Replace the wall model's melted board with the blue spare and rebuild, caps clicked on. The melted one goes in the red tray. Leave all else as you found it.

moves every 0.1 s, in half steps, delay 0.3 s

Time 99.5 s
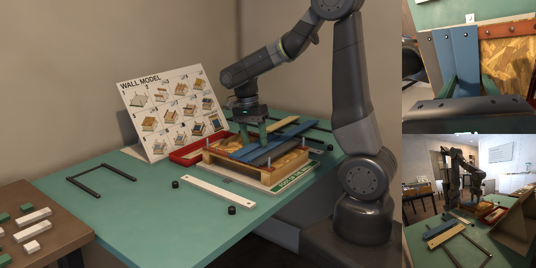C521 R535613528514598487428519566061e577502480

R537474549
R549496570
R558508582
R564512587
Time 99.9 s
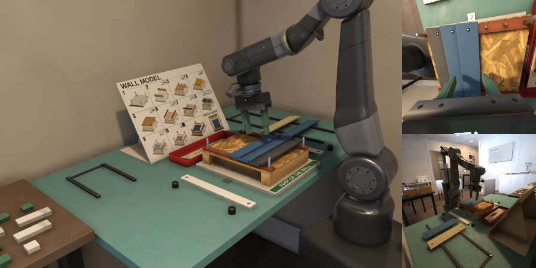C521 R538604533514598487428519566061e581501478

R566512589
R566512591
R566514591
R566514589
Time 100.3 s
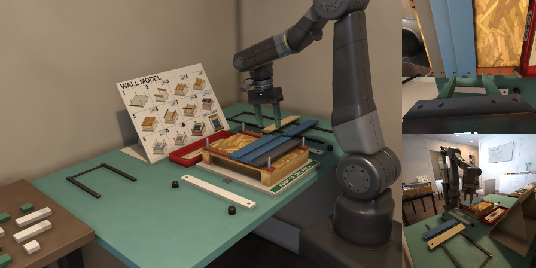C521 R551606550514598487428519566061e580502486

R566512589
R564512589
R564512589
R564512589
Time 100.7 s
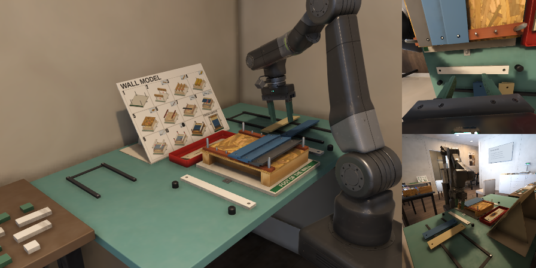C521 R565609570514598487428519566061e580506498

R564512587
R557516578
R544522561
R531528540
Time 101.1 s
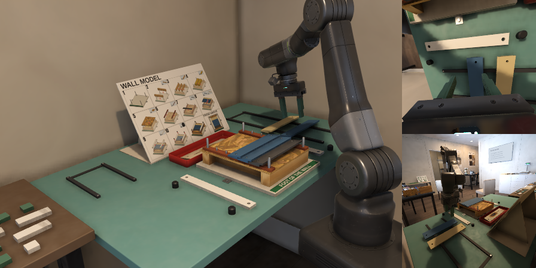C521 R579611590514598487428519566061e581512513

R517526519
R506518506
R500508500
hold
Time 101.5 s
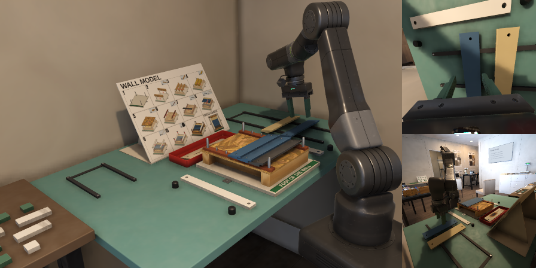C521 R588617602514598487428519566061e583519525

hold
hold
hold
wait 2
R498498496
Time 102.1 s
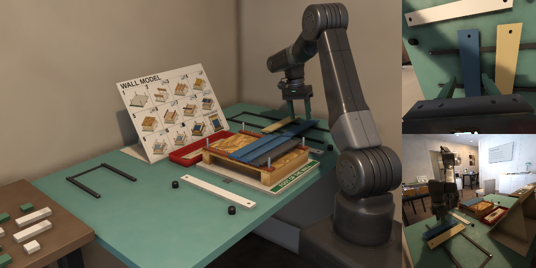C521 R588619602514598487428519566061e583520527

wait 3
R500512498
R500526496
R500538496
R500540498
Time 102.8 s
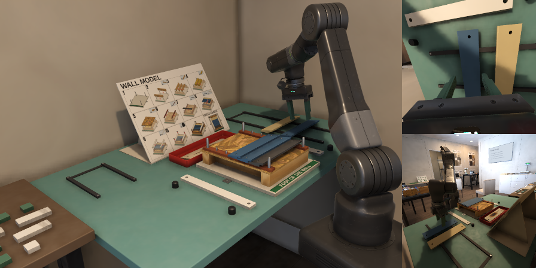C521 R588619602514598487428519566061e583520527

R500530498
R500514498500500502479
R500504498
R500502498
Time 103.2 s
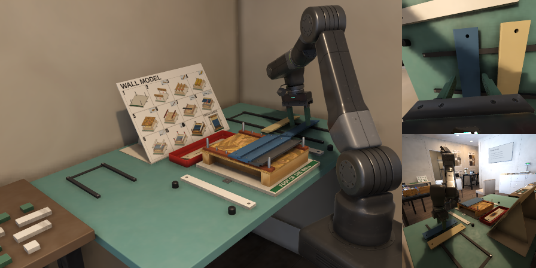C521 R588626602514598487428519566061e583522529

hold
hold
hold
hold
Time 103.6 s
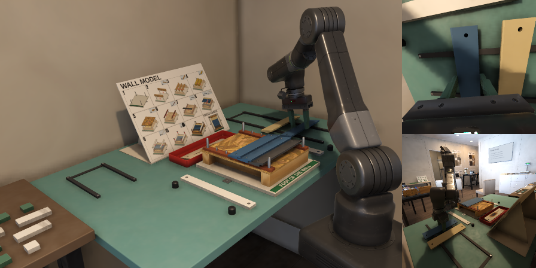C521 R588628602514598487428519566051e583522530

R498488498
R495472492
R480458475
R463452455
R446450440
R439450431
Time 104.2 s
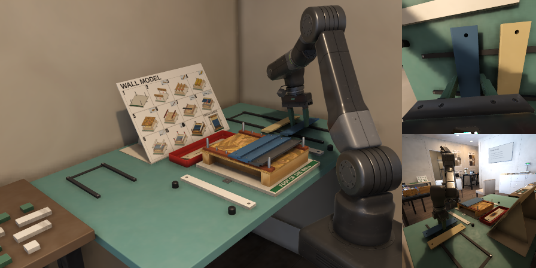C521 R587625601513598487428519566051e583521529

R435450425
R437452425
R439462430
R439476431
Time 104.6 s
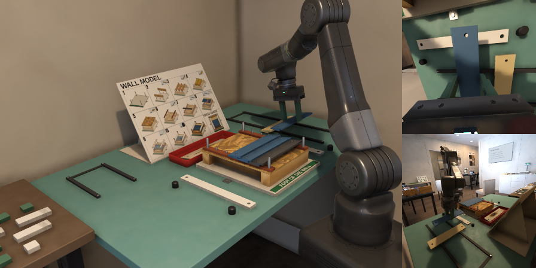C521 R577616590514598487428519566051e580514517

R433484425
R430486419
R430488417
R430488419
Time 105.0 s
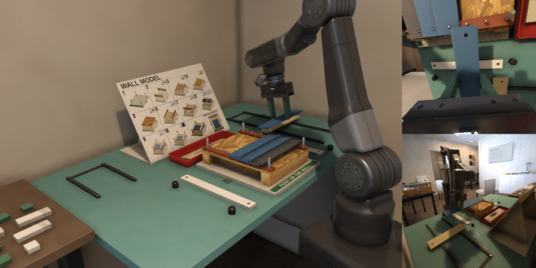C521 R561608573514598487428519566051e578508503

R428488419
R428490419
R431490423
R437492427
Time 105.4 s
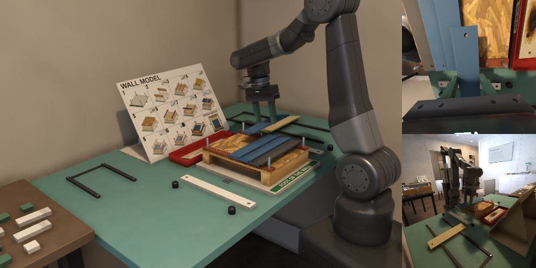C521 R546605555514598487428519566051e577504492

R450508442
R465524459
R481530479
R495524492
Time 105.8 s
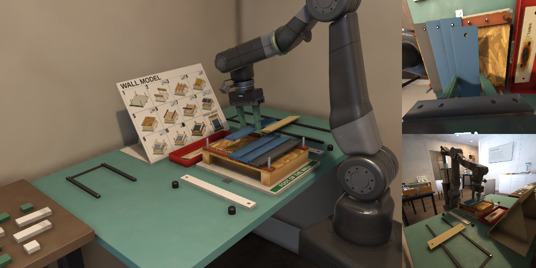C521 R531604539514598487428519566051e576503484

R500512500
hold
hold
hold
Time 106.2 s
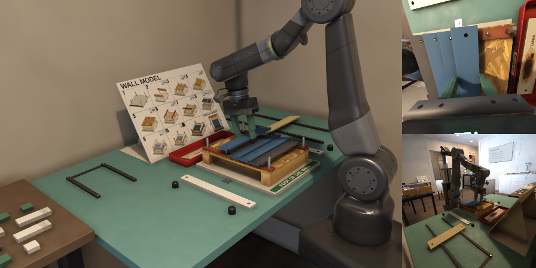C521 R528610535514598487428519566051e573504484

hold
hold
hold
R502500500
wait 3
R500500498
R500504498
R500508498
R500510498
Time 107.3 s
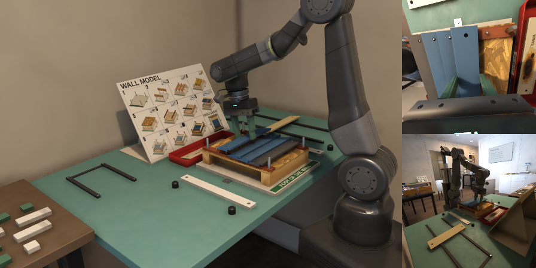C521 R528610535514598487428519566051e572504484

R502512498
R502512500
R502508500
hold
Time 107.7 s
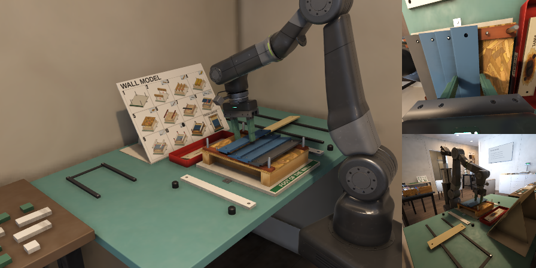C521 R527612535514598487428519566051e571504485

hold
R502500498500500500510
hold
hold
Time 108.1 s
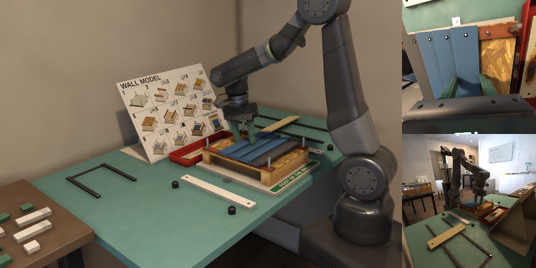C521 R527614535514598487428519566051e571504485

hold
R500500500
hold
R500490500
R502476500
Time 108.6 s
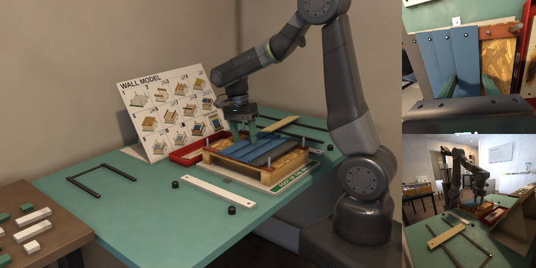C521 R528614535514598487428519566061e571504485

R506462506
R511450517
R521456538
R536478561
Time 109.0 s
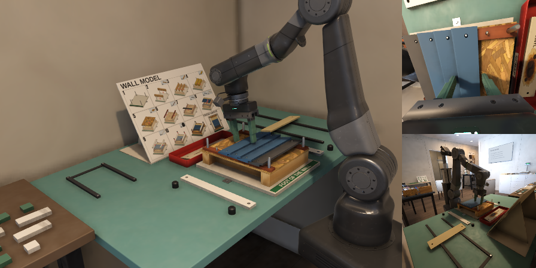C521 R527612535514598487428519566061e571504485

R544498581
R549506594
R553510598
R555512598
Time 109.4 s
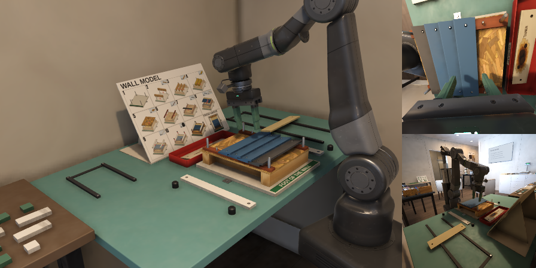C521 R532604543513598487428519566061e574504486

R553512598
R553512598
R553514598
R553514598
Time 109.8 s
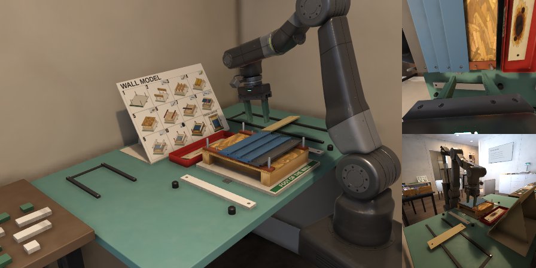C521 R543606564513598486428519566061e573507498

R553512598
R553512596
R553512596
R551514594
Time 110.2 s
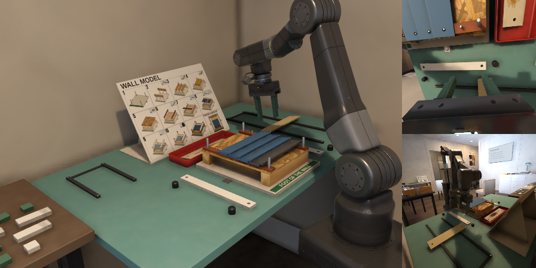C521 R554609586513598486428519566061e572514513

R544518583
R536524565
R523526542
R511526519
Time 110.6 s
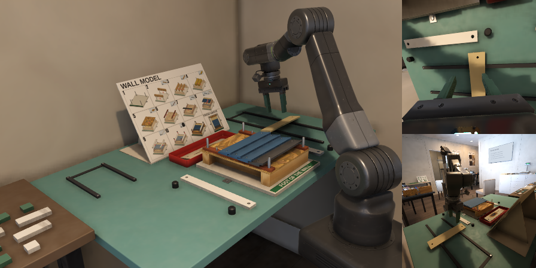C521 R566612607513598486428519566061e574524529

R502518504
hold
hold
hold
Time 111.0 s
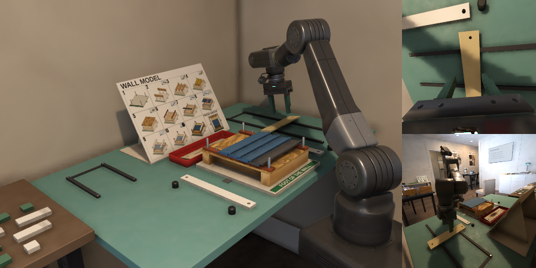C521 R571618617513598486428519566061e575531538

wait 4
R498498496
hold
hold
hold
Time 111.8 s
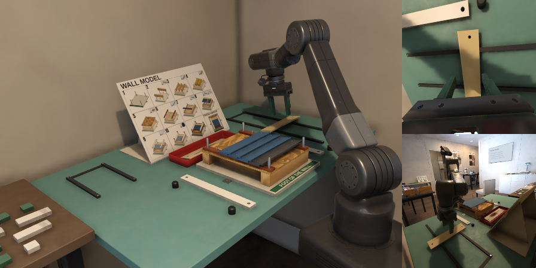C521 R571619617514598487428519566061e575531538

R500512498
R502526498
R502538500
R502540498500500498500
R500530498
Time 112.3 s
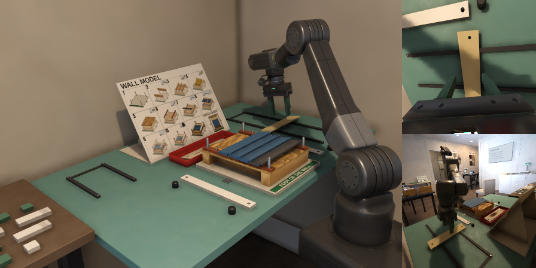C521 R571620617514598487428519566061e575531538

R498514498502500500479
R500504498
R500502498
R500500498
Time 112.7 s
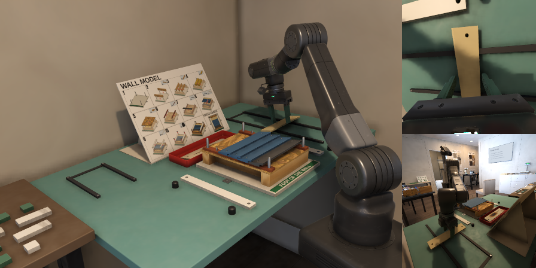C521 R571628617514598487428520566061e574534540

hold
hold
hold
hold
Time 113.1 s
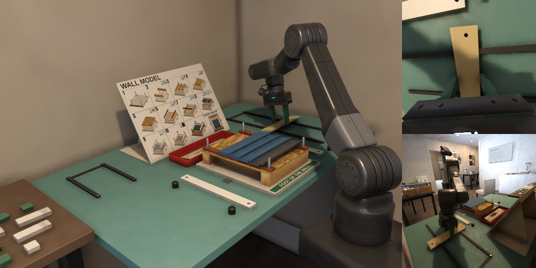C521 R571628617514598487428519566051e574534540

R498486496
R495470492
R482454471
R468448448
R455442431
R449442422
R446442418
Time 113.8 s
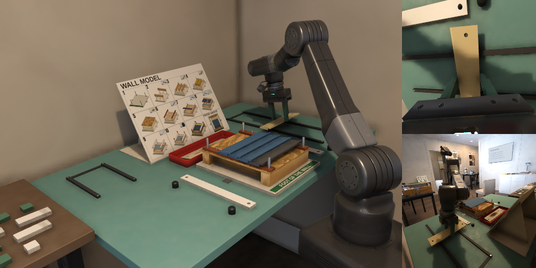C521 R570623615514598487428519567051e574530537

R448442420
R451452424
R453464428
R449478424
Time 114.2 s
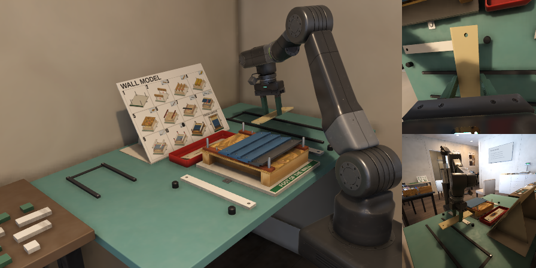C521 R561613601514598488428519567051e572519522

R442490414
R438496407
R439496405
R439498405
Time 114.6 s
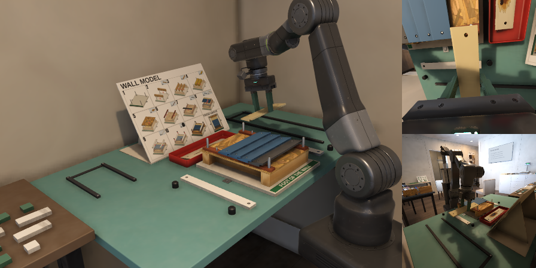C521 R548603583514598488428519567051e571512509

R438498407
R442500410
R446502416
R457514433
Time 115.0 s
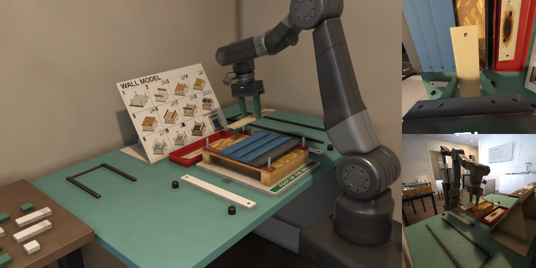C521 R536603565514598488428519567051e569508497

R469526452
R484530473
R495524490
R500512498
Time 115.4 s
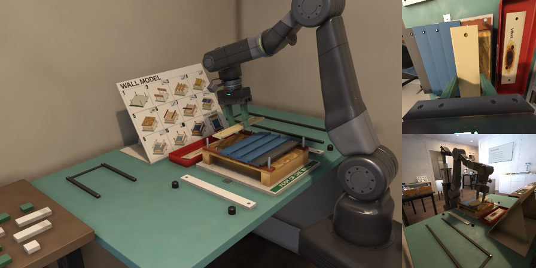C521 R523605545514598488428519567051e568506489

R502502500
hold
hold
hold
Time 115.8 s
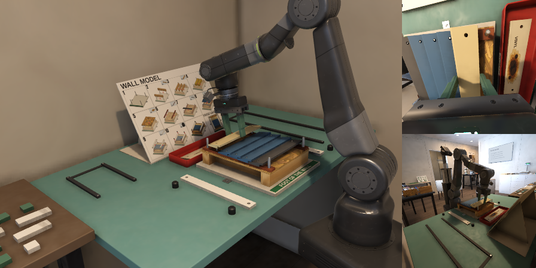C521 R520610542514598487428519567051e566507489

hold
hold
R504498500
hold
R502498500
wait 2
R500502498
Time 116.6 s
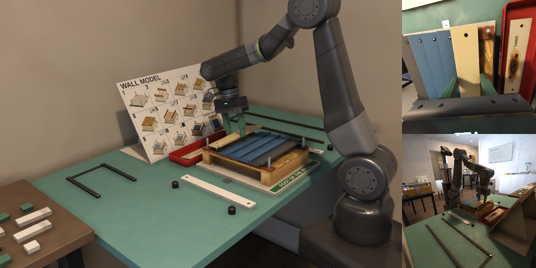C521 R520610542514598487428519567051e566507489

R500506498
R500508498
R502510498
R502512498
R502512500
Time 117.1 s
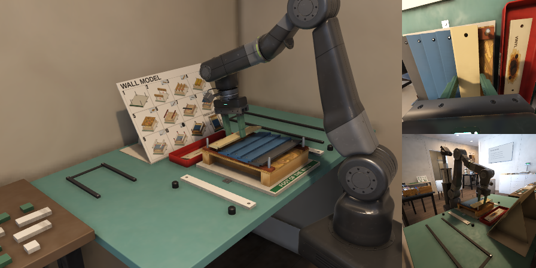C521 R520611542514598487428519566051e565507489

R502508500
hold
hold
R502498500
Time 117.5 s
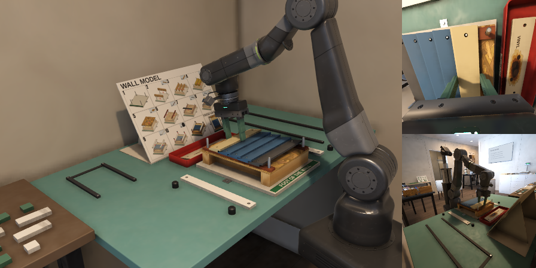C521 R520614542514598488428519566051e564507490

hold
hold
hold
R502498500500500500510
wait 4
R500500498
R500496498
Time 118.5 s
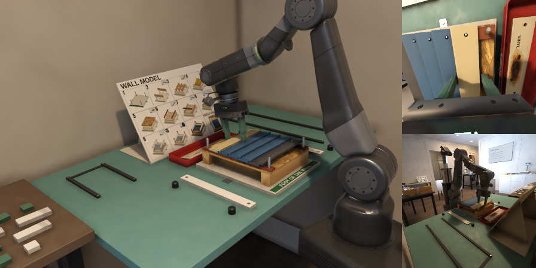C521 R520614542514598487428519566061e564508490

R502482498
R506466500500496500500
R514454503502490502500
R526452506502482502485
R537468511502472502500
